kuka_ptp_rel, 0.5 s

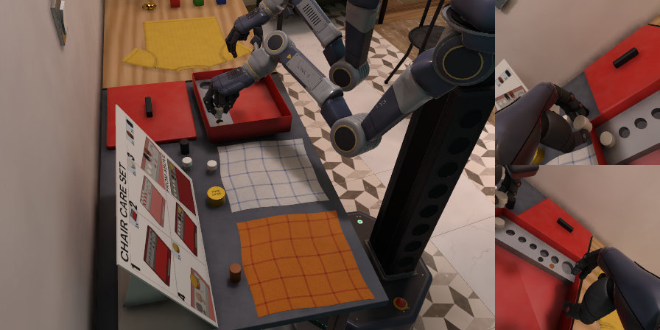R joints 33 5 18 120 31 -94 -41, 369 -381 927, 10 0 -99, 99 0 10, 45, tips 15 17 124, 24 76 125, 6 77 125, -10 40 66, -21 39 59. L joints -40 35 -25 72 -31 -82 65, 484 -152 893, 23 1 -97, -97 -5 -23, 19, tips 15 -28 125, 24 -62 126, 6 -62 125, -10 -42 56, -22 -42 51. Torso joints 615. Base. Camera 631 851 1633, -16 -71 -69, -98 20 3

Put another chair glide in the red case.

R: PTP_REL {A1 -0.10, A2 -0.07, A3 -0.08, A4 0.14, A5 -0.09, A6 0.04, A7 0.14}
R: GRIP(45.2)
L: PTP_REL {A1 -5.55, A2 5.24, A3 -0.30, A4 -10.88, A5 0.17, A6 1.65, A7 6.48}
L: GRIP(3.6)
